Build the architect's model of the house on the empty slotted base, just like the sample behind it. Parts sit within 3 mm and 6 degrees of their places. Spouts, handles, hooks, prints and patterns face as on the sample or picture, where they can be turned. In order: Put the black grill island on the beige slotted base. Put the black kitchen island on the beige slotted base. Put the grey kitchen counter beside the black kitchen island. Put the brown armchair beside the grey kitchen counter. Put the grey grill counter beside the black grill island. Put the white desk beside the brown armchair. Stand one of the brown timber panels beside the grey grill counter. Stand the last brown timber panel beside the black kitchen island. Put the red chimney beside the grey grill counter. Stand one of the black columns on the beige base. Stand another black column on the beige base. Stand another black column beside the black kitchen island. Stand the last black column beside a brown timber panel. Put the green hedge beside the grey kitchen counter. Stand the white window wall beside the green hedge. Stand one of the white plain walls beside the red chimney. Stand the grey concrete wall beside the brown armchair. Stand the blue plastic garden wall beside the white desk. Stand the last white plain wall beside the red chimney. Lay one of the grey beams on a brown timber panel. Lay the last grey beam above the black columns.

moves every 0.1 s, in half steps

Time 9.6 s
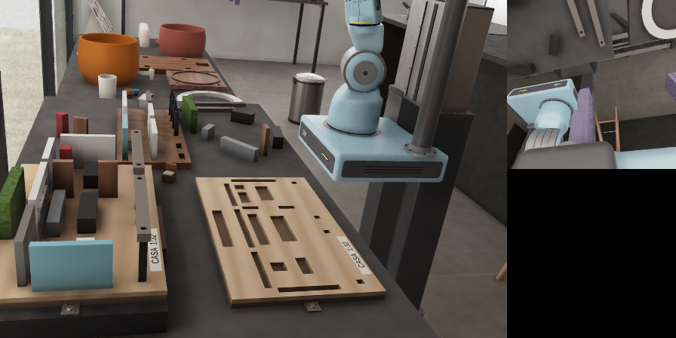C522 R493542663500600499479501598072e562471625

R500500500500500500467
R503508492500504500500
R507522479500508500500
R514544457500516500500
R518566440500524500500
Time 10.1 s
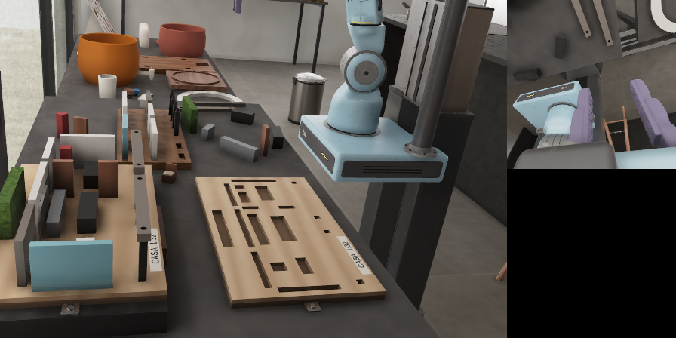C522 R496549656501600499488501599039e564471624

R521576432500528500500
R522578428500530500500
R524578426500530500500
R524578426500530500500
R522582428500528500500
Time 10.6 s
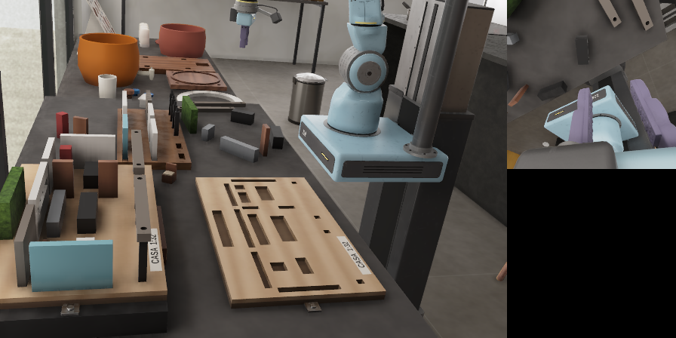C522 R502571637501600500516500599039e565470620

R521586434500526500500
R517592446500522500500
R511598463500516500500
R507602481500508500500
R503600492
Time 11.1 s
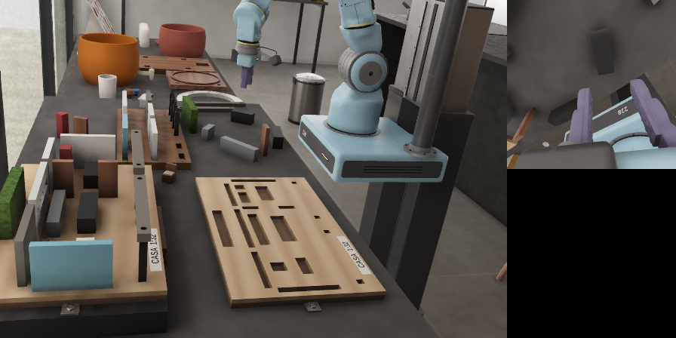C522 R506597626501600500530500595039e549475616

R502582500
R500554502
R500528500
hold
hold
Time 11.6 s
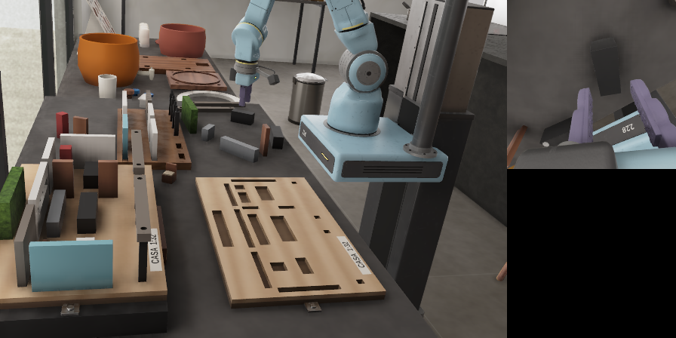C522 R506608626501600500530500595039e536481617

hold
R500500500500502500500
R500502502
R500510502
R500522502
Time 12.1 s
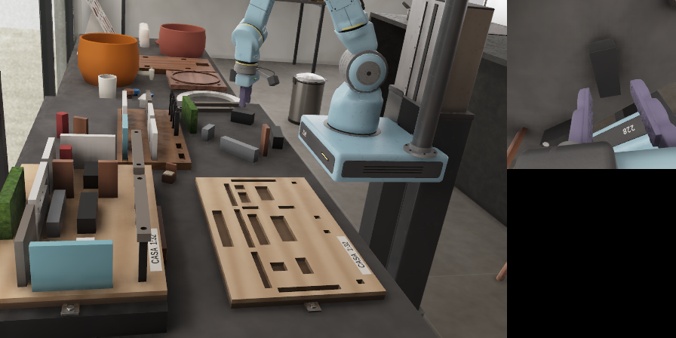C522 R506609626501600500531500595039e535482618

R499540504
R499550506
R499542506
R500526502
R500512500
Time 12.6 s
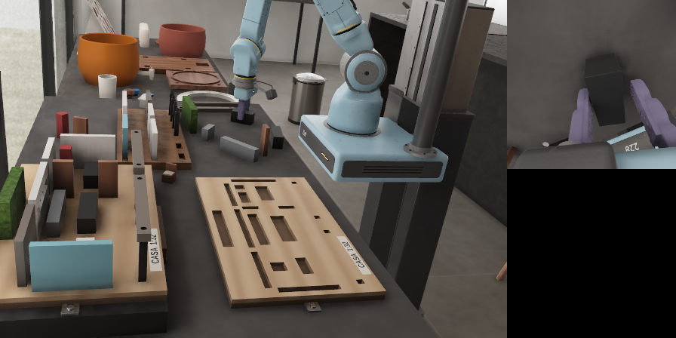C522 R506619627501600500531500595039e525489622

hold
R500500500
hold
R500500500500502500484
hold
R502500502
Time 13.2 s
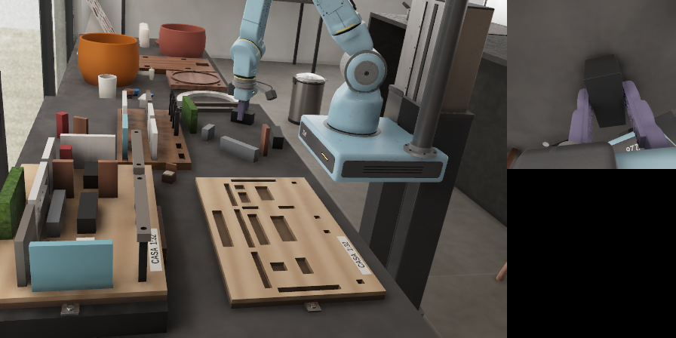C522 R506619627501600500532500595028e524489622

hold
R500496500
R501484492
R502466482500504500494
R503442462500510500500
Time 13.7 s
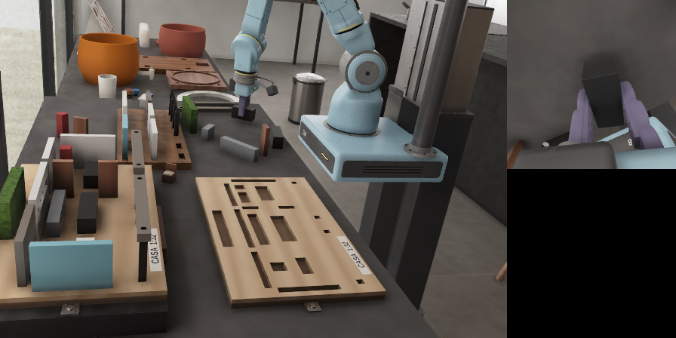C522 R506614625501600500534500594027e528486619

R504426442500514500500
R506422426500516500500e588456443
R507432418500520500500e580466456
R506444408500522500500
R507460400500524500500
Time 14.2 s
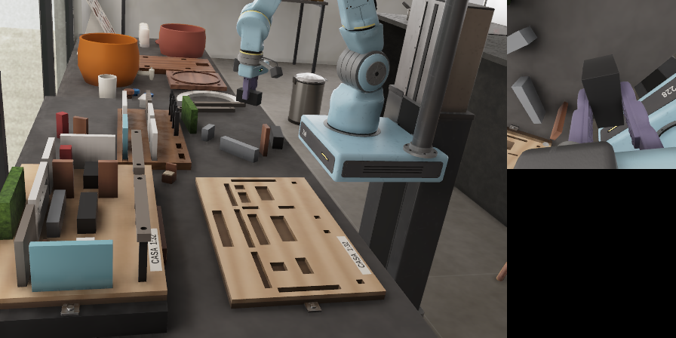C522 R508596603500600500550500586027e549476605

R508480394498526500500
R508494390498526500500
R508500390498526500500
R511502388500526500500
R508500390500526500500
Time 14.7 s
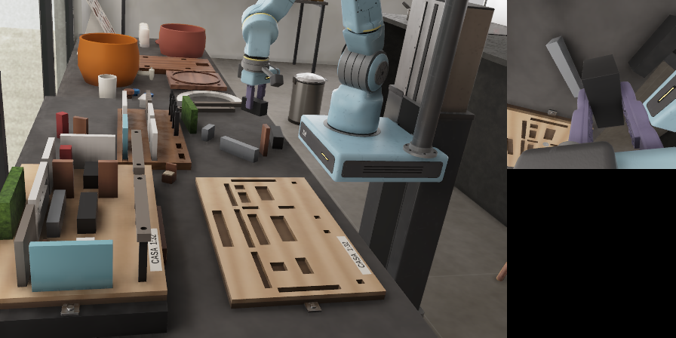C522 R510594573500600500570499571027e555477591

R509500388498526500500
R508500390498526500500
R508500392498526500500
R508500390500526500500
R508502392500526500500
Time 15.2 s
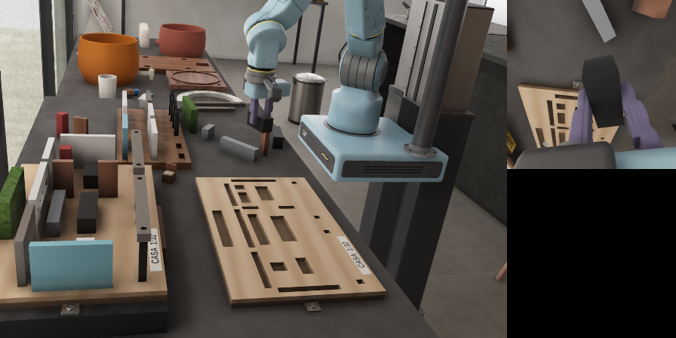C522 R513594547501600500584499554027e559483574

R509504388500526500500
R510510390498526500500
R509524398498524500500
R507542402498524500500
R506562412500522500500
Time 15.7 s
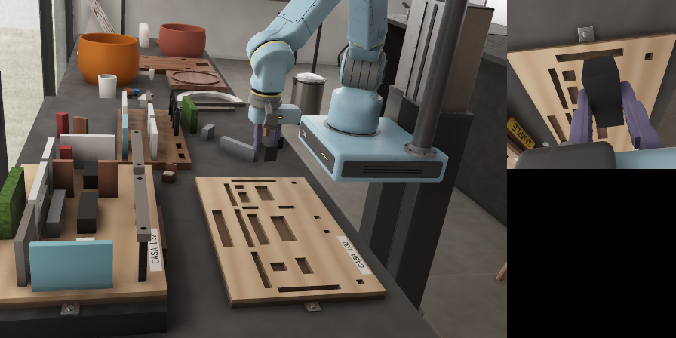C522 R515601515501600500595499530027e562494555

R506568424500518502500
R504558442498514502500
R501538462498508500500
R498518484
R499506496500502500500
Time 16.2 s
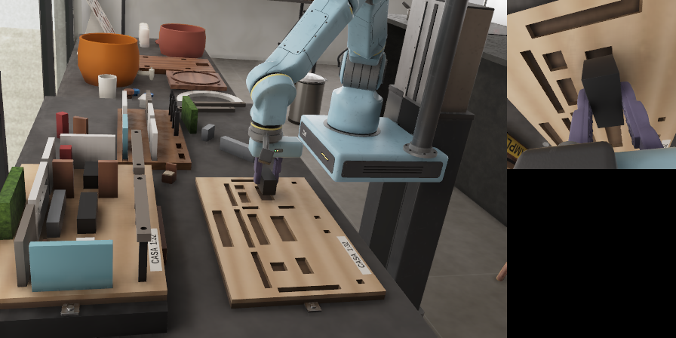C522 R516612504501600500598499521027e562506543

R500500502
hold
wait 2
R500502502
R500508502
R500512502
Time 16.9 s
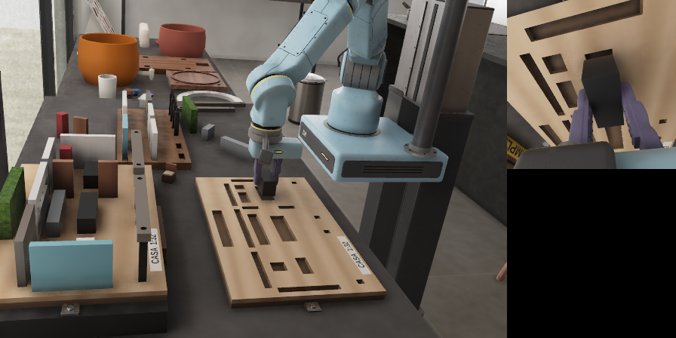C522 R516613504501600500598499520027e562507543

R502512502
R502510502
R500510500
R500510500
R500512500
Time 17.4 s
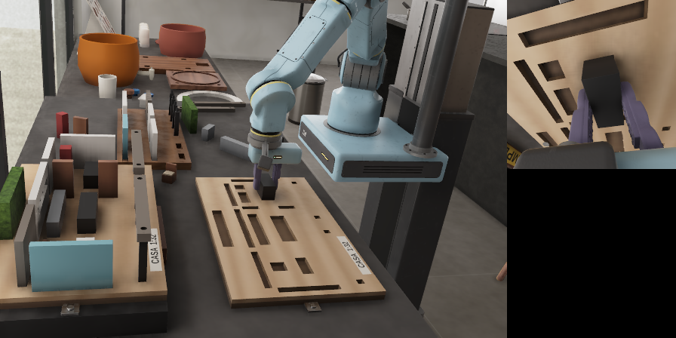C522 R517616504501600500598499520027e561508542

R500510500
hold
hold
R498502500500500500512
hold
R498500500
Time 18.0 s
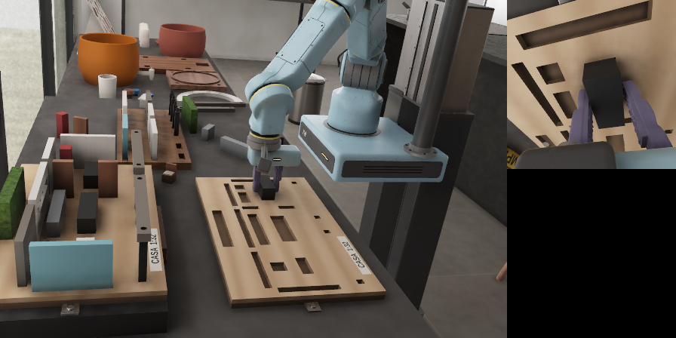C522 R516617504501600500598499520037e560509541

hold
R498490500
R498478500
R500462500
R500452498
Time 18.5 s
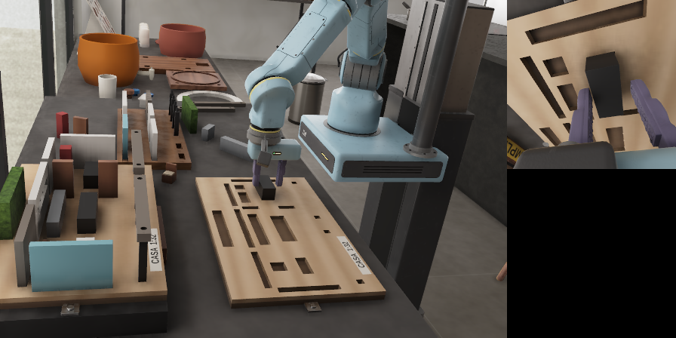C522 R516613504501600500598499520039e561506543

R500456500
R498470500
R498486500
R500498500
hold
hold
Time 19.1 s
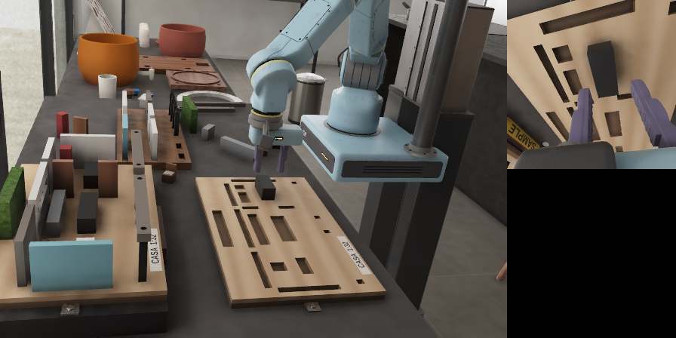C522 R516606504501600500598499521039e563503546

hold
B500507500
B500518500
B500531500
B500541500
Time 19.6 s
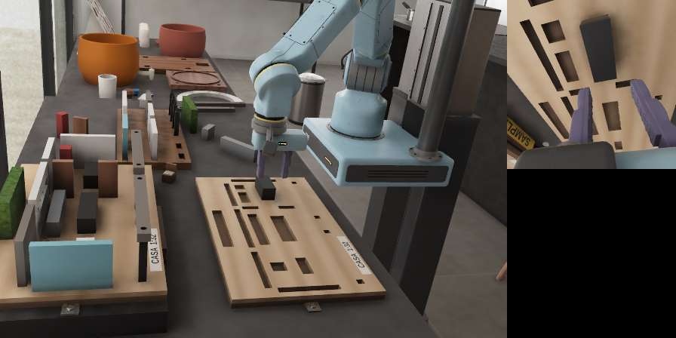C522 R518606495501600500598499521039e564503539

B500550500
B500556501
B499561501
B499562500
B500560500
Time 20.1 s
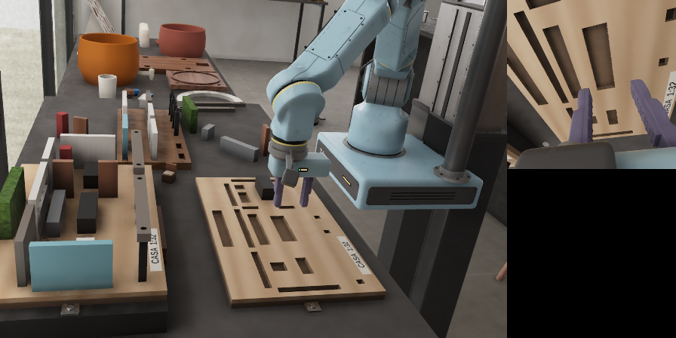C522 R525606464501600500598499521039e571503508

B500554500
B500547500
B500538500
B500527500
B500515500
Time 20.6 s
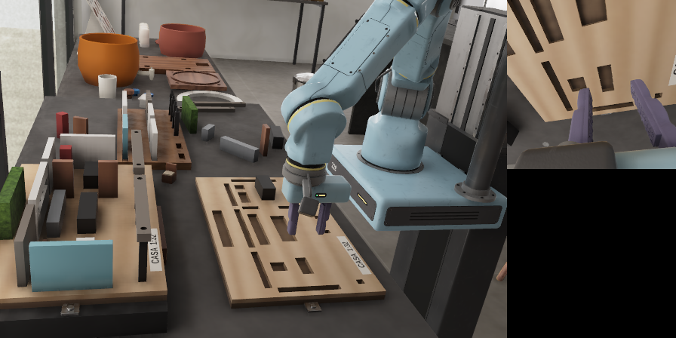C522 R529606443501600500598499521039e576503485

hold
hold
hold
hold
hold
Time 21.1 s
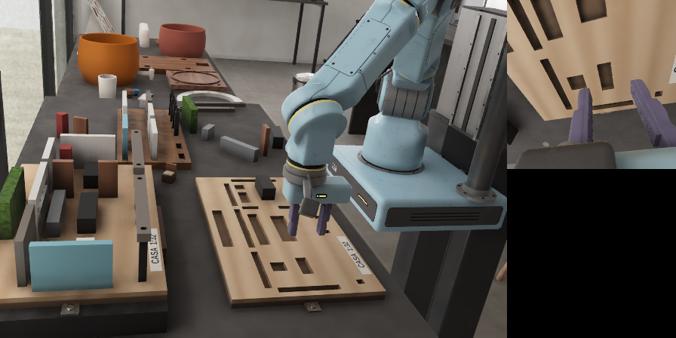C522 R529606443501600500598499521039e576503484

R500486516
R499470534
R498460562500502500500
R495462586500504500500
R494474602500504500500
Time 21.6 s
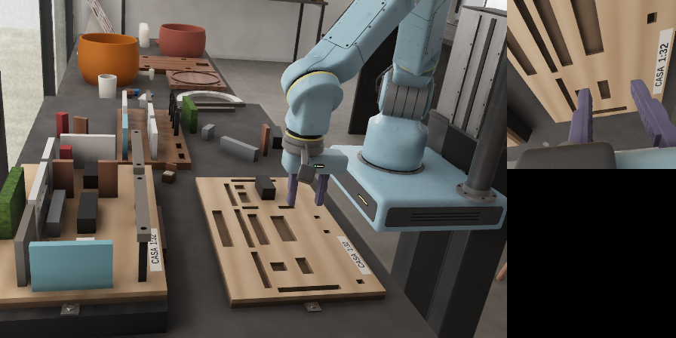C522 R529598458501600500598499519039e577494493

R496490608
R497500611500504500500
R497500613
R497500613502504500500
R495500610502504500500
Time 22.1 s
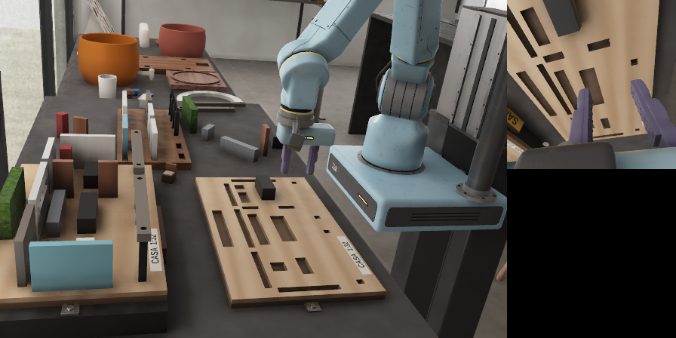C522 R528597489500600500599500516039e575484509

R496500608
R497500611500504498500
R497500611
R497500611500504500500
R497500613
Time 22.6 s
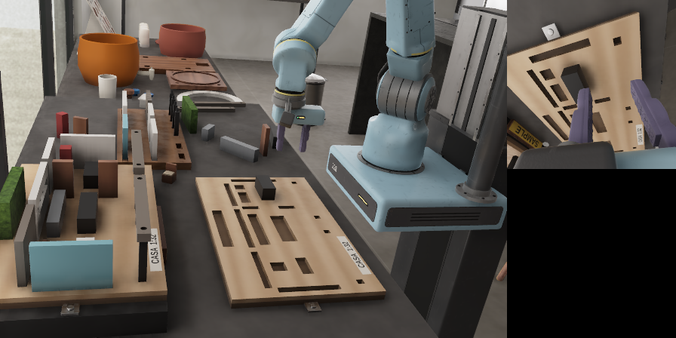C522 R527597519501600499599500513039e570478524

R497500613502504500500
R497500613502504500500
R500500609500504500500
R499500611
R497500611502504500500
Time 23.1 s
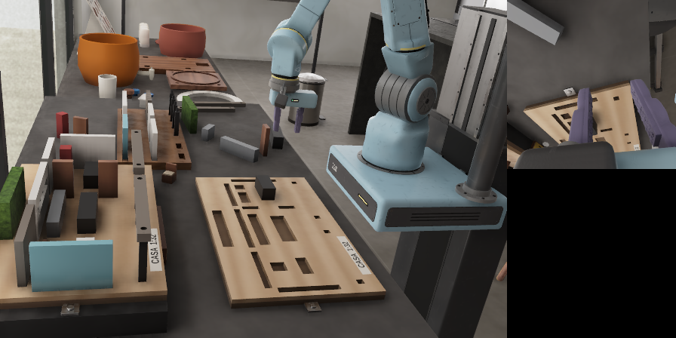C522 R526597546500600499599500510039e566475540

R497500611
R499500611502504498500
R499504613
R499512611500504500500
R499532599
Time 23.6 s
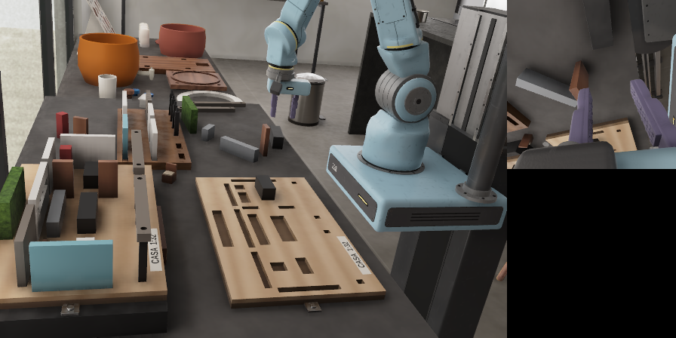C522 R526599579500600499600500507039e559477554

R499550581502502500500
R499550552
R501538526500502500500
R501522510
hold
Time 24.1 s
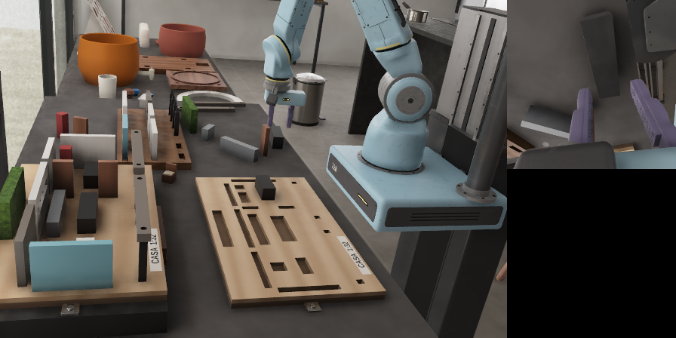C522 R526609589500600499600500506039e547483566

hold
R502506502
R501516508
R502528514
R502534518
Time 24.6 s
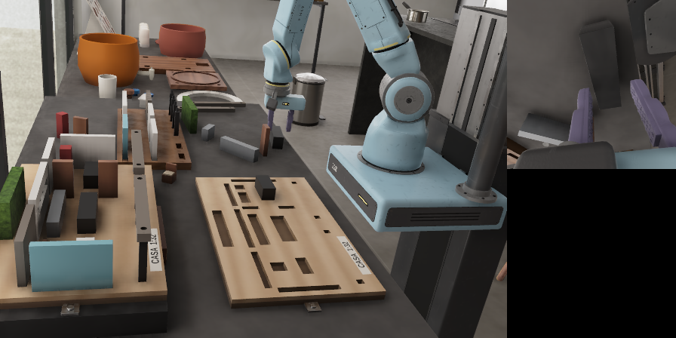C522 R526613591500600499600500506039e544485569

R502530516
R501520510
R499510504
hold
hold
hold
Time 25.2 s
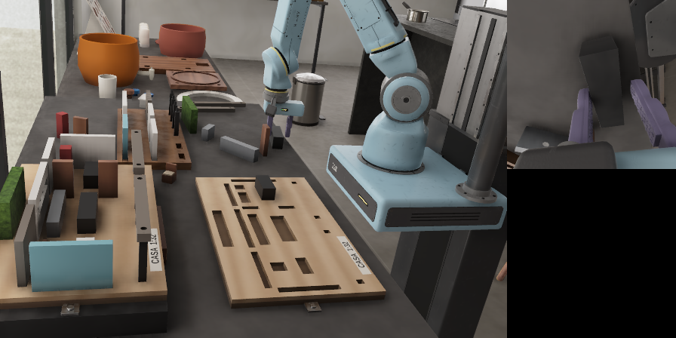C522 R526617593500600499600500505039e541488575

R502500500500500500484
hold
hold
R500498500
R500486500
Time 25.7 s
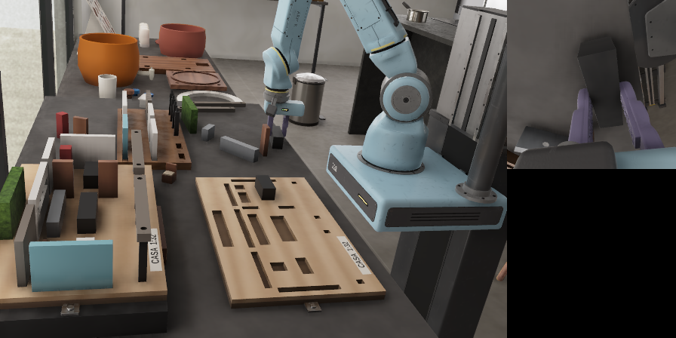C522 R526617593500600499600500505028e541488575

R500468498500500500493
R500440488500500500504
R497418473
R496412453500498500500e582452432
R494418437e590456443
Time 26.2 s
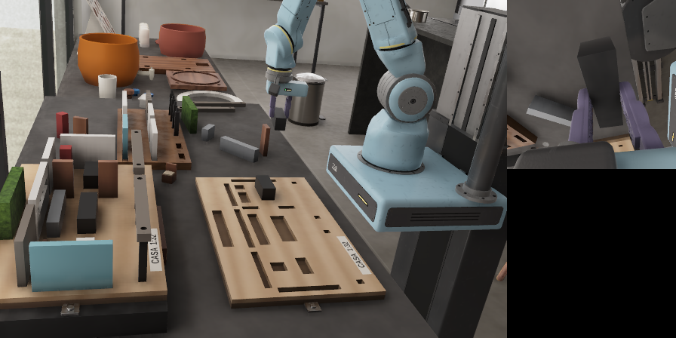C522 R526600587500600499600500506027e555478561

R494434421500498500500e581466452
R492450406500496500500e568476461
R493472398500496500500
R494488392500496500500
R495496388500496500500
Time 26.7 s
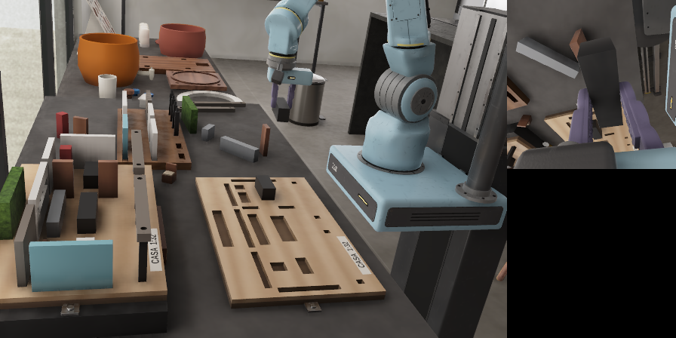C522 R525589562500600500600500509027e571472550

R495500388498496500500
R494500392498496500500
R496500393498496500500
R496500391500496500500
R496500391500496500500
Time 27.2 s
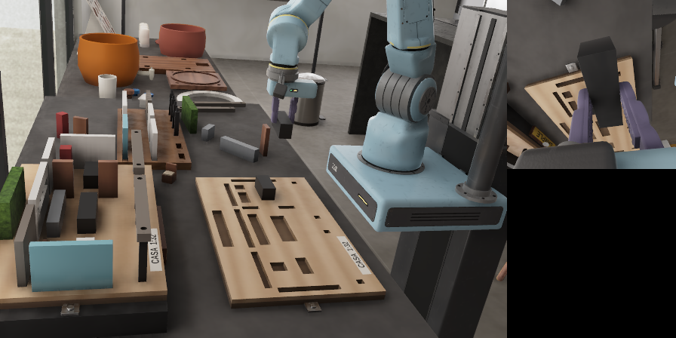C522 R524589536501600500599499512027e573473539

R498500391498496500500
R500500391498496500500
R498500391500496500500
R498502391500496500500
R500512393498496500500
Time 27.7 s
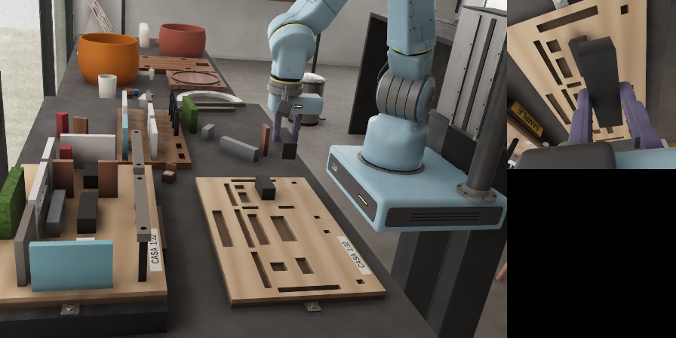C522 R523589503501600500599499516027e572477525

R502524395498496500500
R500542405500496500500
R502558411500496500500
R501570417
R502570426498496502500
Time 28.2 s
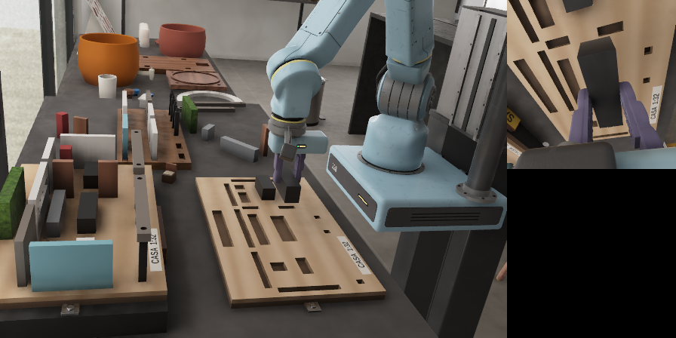C522 R524602477501600501598498519027e567488506

R501558444
R501540462
R500520482
hold
hold
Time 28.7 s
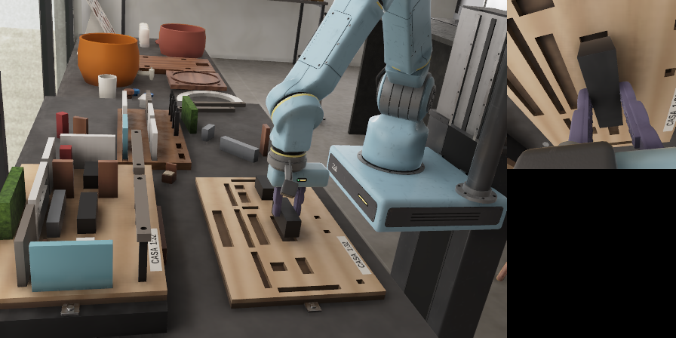C522 R525611468501600500598499521027e565495497

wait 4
R498498502
hold
hold
hold
R500504500500500498500
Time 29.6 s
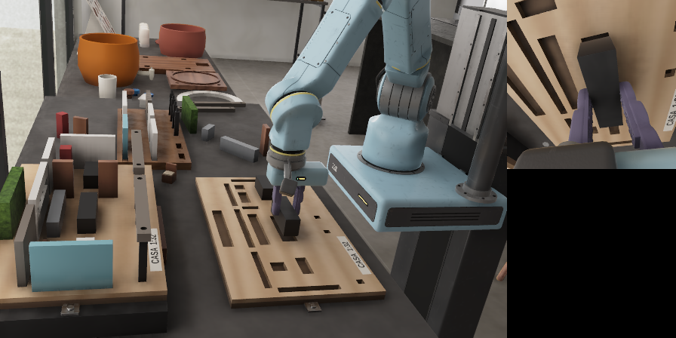C522 R524611468501600500598499521027e565495498

R500508500502500498500
R500510500
R502510500
R500512500
R500512500
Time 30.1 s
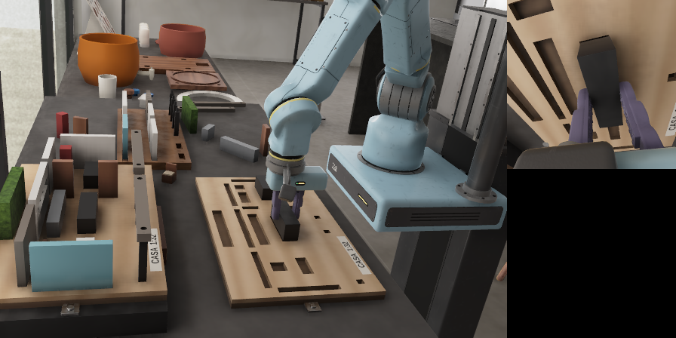C522 R524613468501600501598499521027e563497496

R500512500
R500508502
R500504502
hold
R500502500
hold
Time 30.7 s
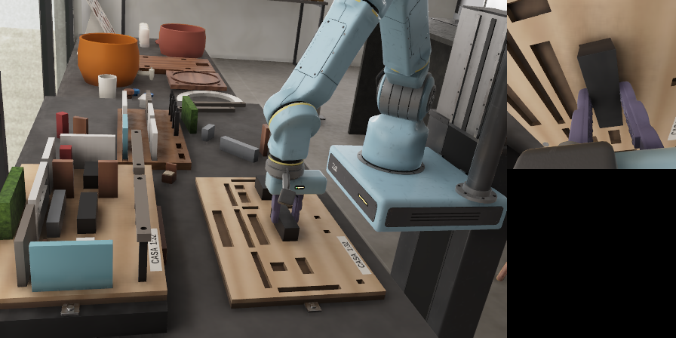C522 R524615469501600501598499521027e563498495

R500502500500500500510
R498502500500500500509
R496502499
hold
R498496500
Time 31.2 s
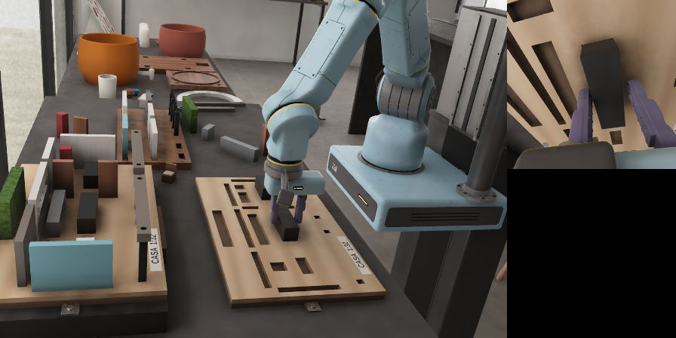C522 R524615468501600501598498521037e562498495

R500482500
R500466502
R499448506500498500500
R498446516500496498500
R495462540500492500500
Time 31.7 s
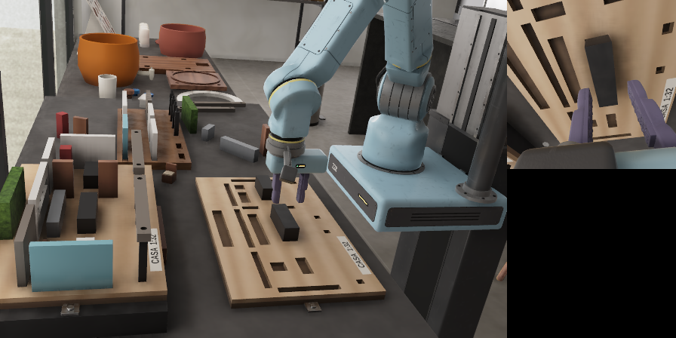C522 R523604471502600500597498523037e566492500

R487480567500486500500
R484492587500480500500
R483498599500478500500
R482500605500478500500
R482500605500478500500
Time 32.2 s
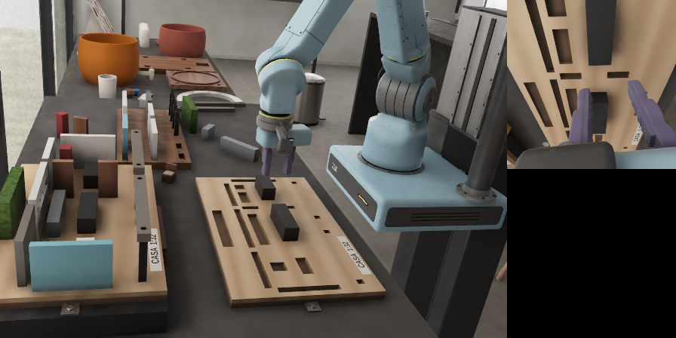C522 R519603496501600500591499541037e561486515

R482500605500476500500
R482500605500476500500
R482500605502478500500
R482500603502478500500
R482500603500478500500
